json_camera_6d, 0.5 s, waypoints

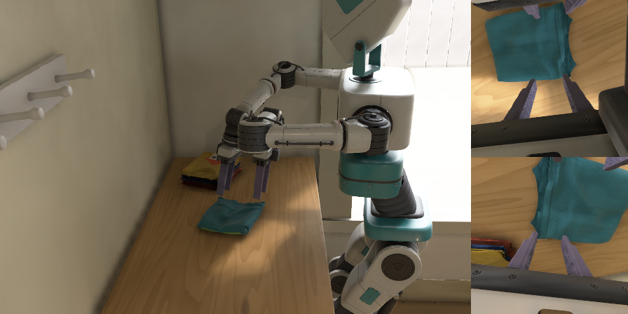R -42 111 1791, -18 93 32, -34 25 -91, 51. L 82 116 1718, -12 94 33, 33 -27 90, 56. Base. Camera 887, -4 -91 -40
{"right": {"position": [-0.042, 0.111, 1.791], "rotation": [0.924, 0.272, -0.267, -0.336, 0.251, -0.908], "gripper": 0.051}, "left": {"position": [0.082, 0.116, 1.718], "rotation": [-0.936, -0.215, 0.278, 0.331, -0.273, 0.903], "gripper": 0.056}, "base": [0.000, 0.000, 0.000]}

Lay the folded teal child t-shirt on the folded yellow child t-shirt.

{"right": {"position": [-0.042, 0.126, 1.816], "rotation": [0.921, 0.293, -0.258, -0.333, 0.242, -0.911], "gripper": 0.051}, "left": {"position": [0.087, 0.137, 1.772], "rotation": [-0.932, -0.234, 0.278, 0.335, -0.256, 0.907], "gripper": 0.056}, "base": [0.000, 0.000, 0.000]}
